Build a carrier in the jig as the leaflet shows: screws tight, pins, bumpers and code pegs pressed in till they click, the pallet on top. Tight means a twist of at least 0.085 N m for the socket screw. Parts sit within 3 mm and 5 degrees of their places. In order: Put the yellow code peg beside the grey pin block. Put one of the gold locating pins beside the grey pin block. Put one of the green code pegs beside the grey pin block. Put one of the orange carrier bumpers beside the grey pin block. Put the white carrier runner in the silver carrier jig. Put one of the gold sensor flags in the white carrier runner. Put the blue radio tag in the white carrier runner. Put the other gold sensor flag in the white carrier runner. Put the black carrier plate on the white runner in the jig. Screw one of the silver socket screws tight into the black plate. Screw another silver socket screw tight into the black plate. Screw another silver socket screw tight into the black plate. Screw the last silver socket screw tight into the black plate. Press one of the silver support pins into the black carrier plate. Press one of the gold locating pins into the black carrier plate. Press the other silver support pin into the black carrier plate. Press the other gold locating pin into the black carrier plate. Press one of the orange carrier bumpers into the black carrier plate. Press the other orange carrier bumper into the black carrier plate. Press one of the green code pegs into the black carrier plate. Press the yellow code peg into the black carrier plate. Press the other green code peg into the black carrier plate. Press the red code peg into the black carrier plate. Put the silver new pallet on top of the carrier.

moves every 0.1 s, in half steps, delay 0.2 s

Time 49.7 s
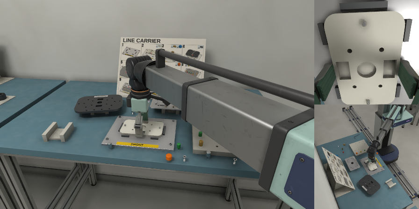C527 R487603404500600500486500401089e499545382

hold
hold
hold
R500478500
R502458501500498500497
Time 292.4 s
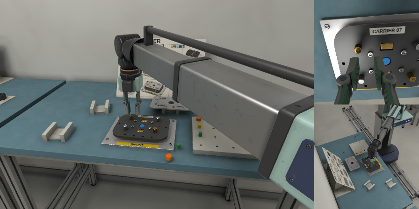C527 R480587408500600500598500483024e493531387

R574498394
R574500394500500500503
R573504392
R572510394500500500503
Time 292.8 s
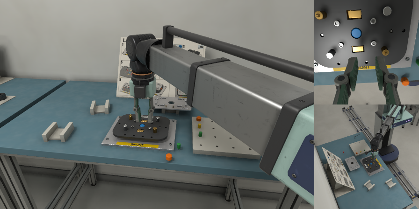C527 R492585391500600500598500483027e504530369

R567522402
R559534416498500499500
R540542441
R523542464
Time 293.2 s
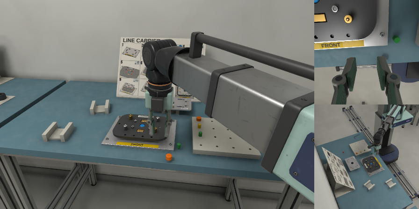C527 R504587374500600501598500483032e516531351

R511530485
hold
hold
hold
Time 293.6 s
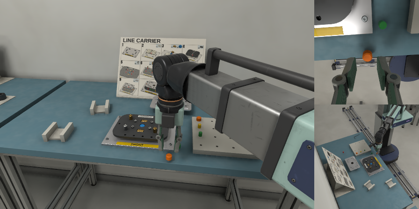C527 R509593366500600500599500483032e521537344

R500512500
R498526499
R498536499
R498536499
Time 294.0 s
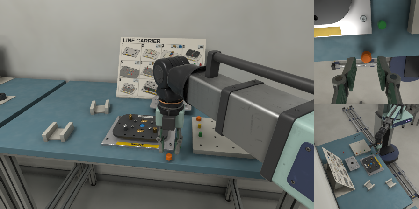C527 R510595366500600500598500483032e521538344

R500526500
hold
hold
hold
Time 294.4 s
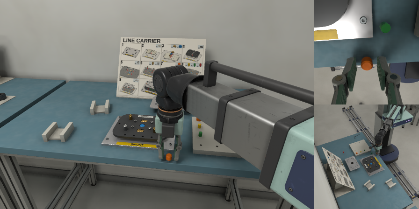C527 R509600365500600500598500483032e521542344

R500500500500500500476
hold
hold
hold
hold
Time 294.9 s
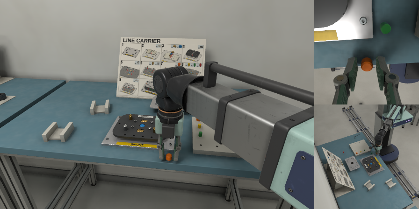C527 R509600366500600500598500483021e521543344

hold
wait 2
R500482500
R501464503
R500440515
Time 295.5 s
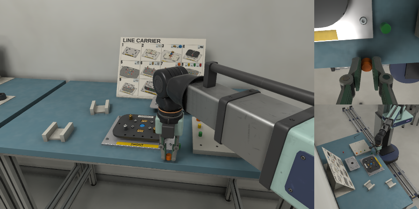C527 R509600366500600500598500483016e521543344

R500430532
R498434562
R497446590
R499468612
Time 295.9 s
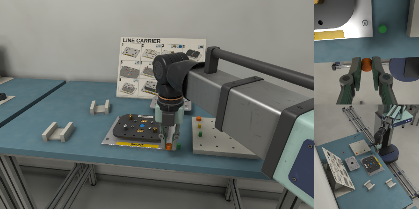C527 R509592368500600500598500483016e521536345

R498486620
R499504618
R497516607
R499526580
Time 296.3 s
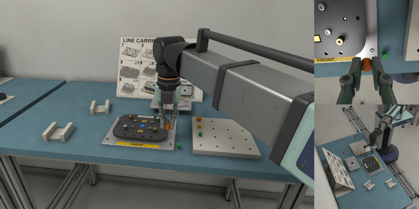C527 R509585386500600499598500483016e520530362

R500532552
R500524526
hold
hold
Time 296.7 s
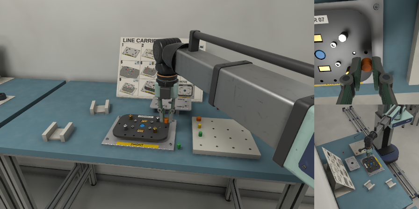C527 R509589399500600499598500483016e519533376

hold
R501510498
R501520498
R501526498
R500524500
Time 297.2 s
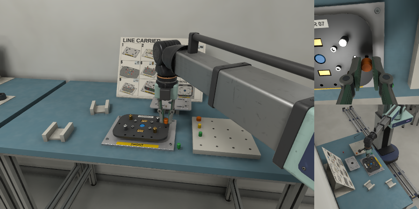C527 R509591400500600500598500483016e519535377

R500522500
R500520500
R500516500
hold
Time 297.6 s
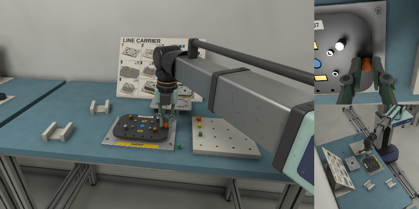C527 R509595400500600500598500483016e519538377

hold
R500502500
R500498500
hold
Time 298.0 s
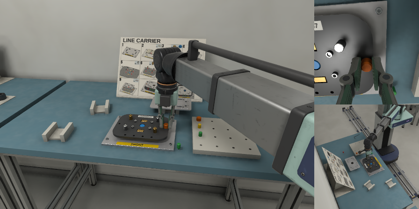C527 R509596400500600500599500483016e519539377

R500496500
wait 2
R500498500500502500515
R500500500500502500511
R500502500
R500500500500500500500
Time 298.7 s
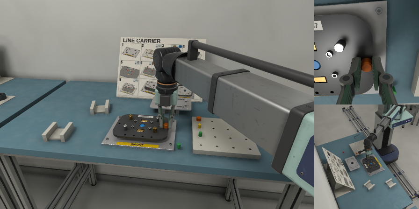C527 R509596400500600500598500483016e519539377

hold
hold
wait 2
R502484501
R509468504500500500504
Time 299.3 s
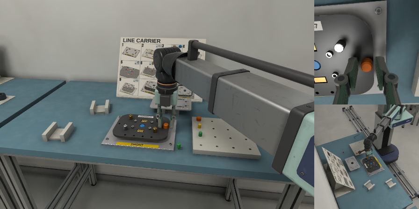C527 R509596400500600500598500482028e519539377

R533460514
R562464528500500500503
R593476541
R613488551
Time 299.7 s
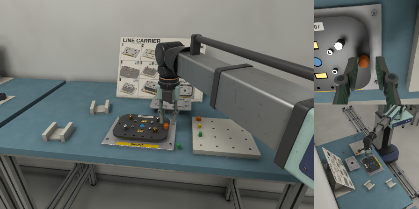C527 R511591401500600500598500482032e520536378

R620498554
R615504552
R593510541
R568516530501500498505
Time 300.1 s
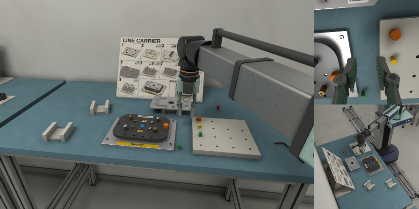C527 R530589410499600500598501482031e535533385

R539514516
hold
R506502502500500500500
R500500500500500500497
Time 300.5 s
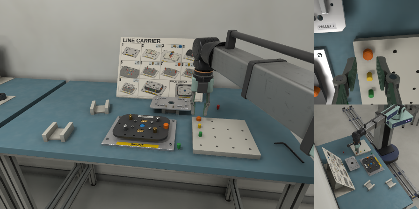C527 R541591414500600500598500482035e546535390

hold
hold
hold
hold
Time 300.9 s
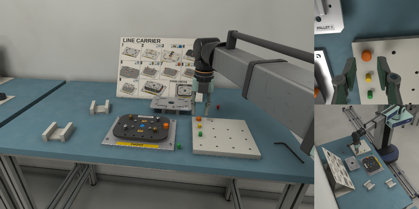C527 R541591414500600500598500482033e547535390

R499512502
R501526503
R500536504
R501536503
R500524500
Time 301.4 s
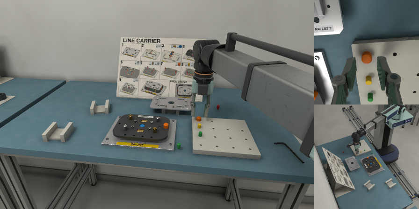C527 R541594415500600500598500482033e546536390

R500514500
hold
hold
R500500500500500500476
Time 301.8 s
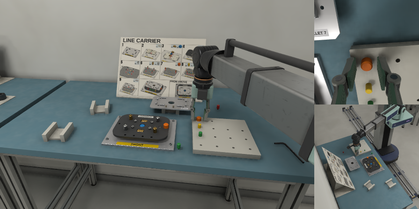C527 R541598415500600500598500482033e547541390

hold
hold
hold
hold
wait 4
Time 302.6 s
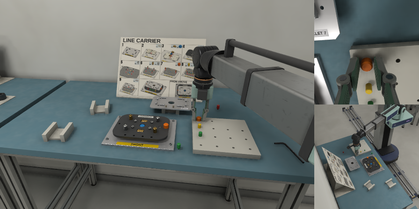C527 R541598415500600500598500482023e547541390

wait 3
R500480500
R496460500
R479442498
R455440494
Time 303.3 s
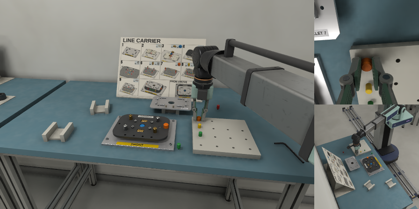C527 R541598415500600500598500482016e547540391

R420450490
R392464488
R374480487
R365490485
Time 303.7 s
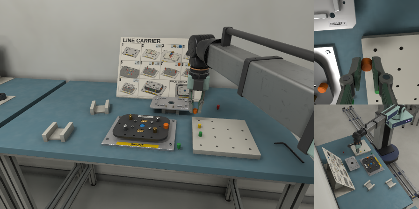C527 R537589414500600500598500482016e541532390

R364498485
R364500485
R364500485
R362500484
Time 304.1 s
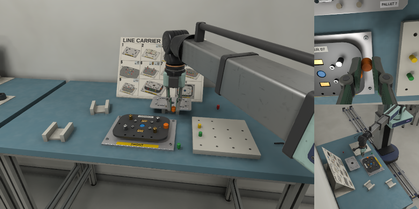C527 R513585412500600500598500482016e522530388

R362500484
R364502485
R372508486
R382516488
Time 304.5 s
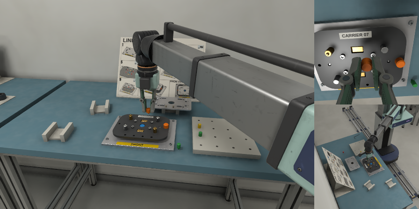C527 R490585409500600500598500482016e502530387

R411526491
R438532494
R469526496
hold
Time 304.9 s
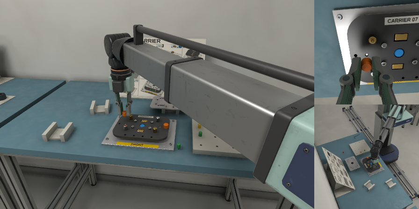C527 R470587407500600500598500482016e483532386

hold
hold
hold
R499510502
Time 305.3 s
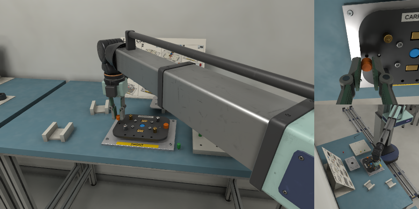C527 R466591406500600500598500482016e480534386

R501518503
R501524503
R502524501
R500522500
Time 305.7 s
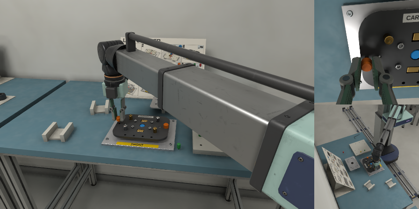C527 R466593407500600500598500482016e480536386

R500522500
hold
R500510500
hold
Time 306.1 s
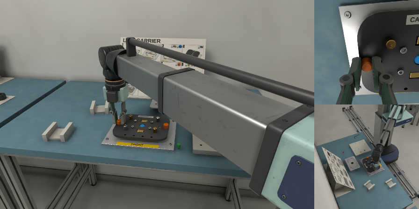C527 R466596407500600500598500482016e480539386

hold
R500502500
R500498500
R500496500
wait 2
R500498500500500500515
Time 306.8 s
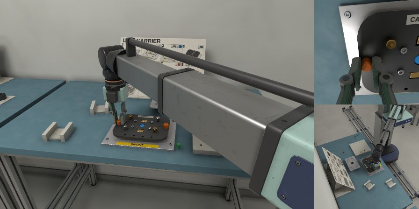C527 R466596407500600500598500482016e480539386

R500500500500500500511
hold
hold
hold
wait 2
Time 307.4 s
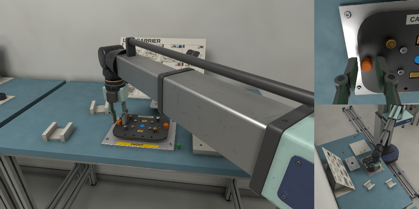C527 R466596407500600500598500482028e480539386

hold
R502484501
R505468498500498500500
R522456488500484500500
R545454475500466500500
R573464459500446500500
R593476448500434500500
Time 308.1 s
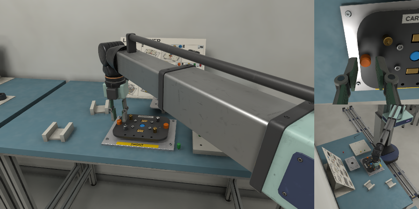C527 R467592406500600500599500484028e481535385

R605488440500426500500
R610494437500424500500
R613496436500424500500
R613500436500422500500
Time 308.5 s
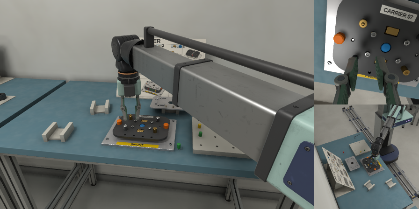C527 R481587399500600500598500519028e494531377

R613502436500422500500
R610508437501424498500
R604516443501428498500
R590526449499434497500
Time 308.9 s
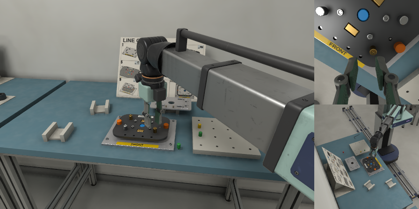C527 R498586389499600500584500555028e512531366

R567534465498446499500
R541536478498460499500
R519528491500476500500
hold
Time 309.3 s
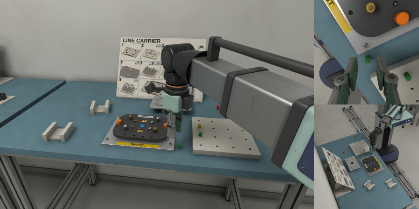C527 R516590379500600500552500585028e526534357

hold
hold
hold
R500514500
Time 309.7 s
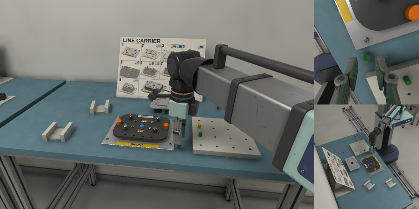C527 R518594378500600500543500590028e528537355

R498526499
R498536499
R500536500
R501526498
R500514500
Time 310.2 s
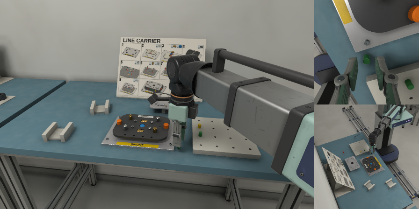C527 R518597378500600500543500590028e528540355

hold
hold
R500500500500500500472
hold
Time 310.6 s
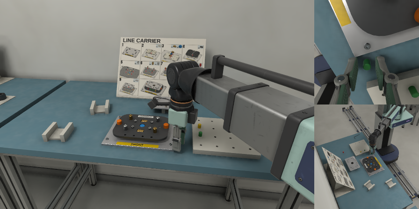C527 R518600378500600500543500590028e528543355

hold
hold
hold
hold
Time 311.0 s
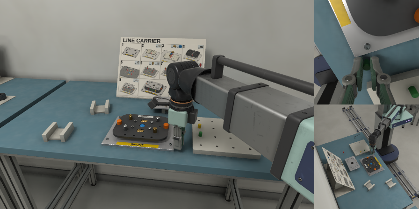C527 R518600378500600500543500590011e528543355

R500484500
R497466501
R488444504
R475432507
R451434514
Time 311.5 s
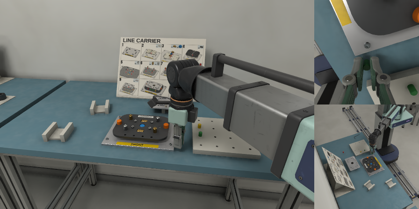C527 R518598378500600500543500590011e528541355

R428444522
R406466528
R394484532
R396504531
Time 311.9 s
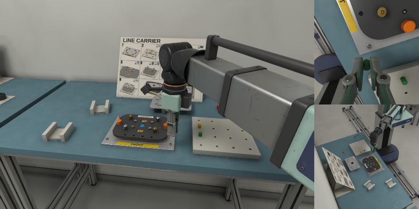C527 R511587380500600500543500590011e522532357

R406516528
R433526522
R455530514500500500500
R480524507
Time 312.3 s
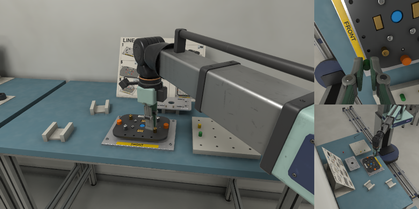C527 R494586385500600500543500590011e507531363

hold
hold
hold
hold
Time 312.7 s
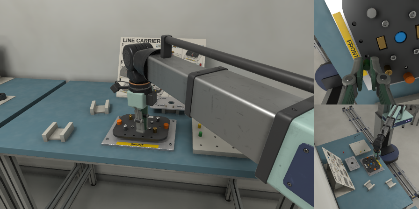C527 R489591387500600500543500590011e502534366

R498510499
R498518499
R498526499
R500526500
R500524500
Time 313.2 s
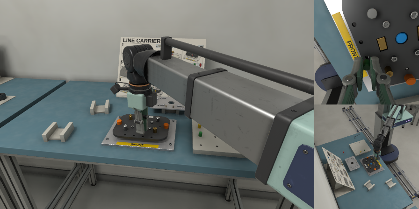C527 R489592387500600500543500590011e501536365

R500524500
hold
R498518499
hold
